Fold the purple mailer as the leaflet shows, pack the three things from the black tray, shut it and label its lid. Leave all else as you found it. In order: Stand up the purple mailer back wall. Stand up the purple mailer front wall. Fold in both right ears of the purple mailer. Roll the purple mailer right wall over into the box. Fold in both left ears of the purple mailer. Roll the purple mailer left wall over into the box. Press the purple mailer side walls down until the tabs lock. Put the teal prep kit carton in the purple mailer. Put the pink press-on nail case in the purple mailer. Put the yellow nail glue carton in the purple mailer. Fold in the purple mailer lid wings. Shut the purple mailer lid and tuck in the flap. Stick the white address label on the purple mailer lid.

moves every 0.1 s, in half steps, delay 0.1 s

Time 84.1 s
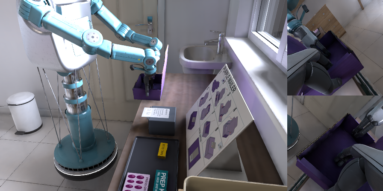C527 R501640527496596472516529594081t515498624i520596624m504593625e438563508 L507639575499600493517507598004t514460622i517442624m504440623e461580645

hold
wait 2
L504500495
L504504495
L504508495
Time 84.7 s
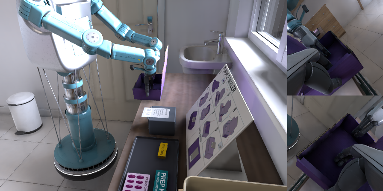C527 R502640527496596472516529594081t515498624i520596624m504593625e438563508 L507639575498600493517507598004t514460622i517442624m504440623e461580645

L504512495
L504516495
L501520496
L501520496
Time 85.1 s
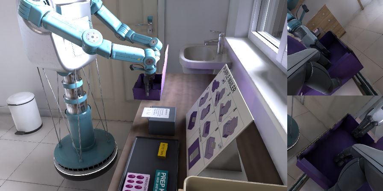C527 R501640527496596471516529594082t515498624i520596624m504593625e438563508 L507640575499600493517507598004t514460622i517442624m504440623e461580644

hold
hold
L501518496
R496516492e499510494 Le501508496
Re497522480 L501516496e502516501
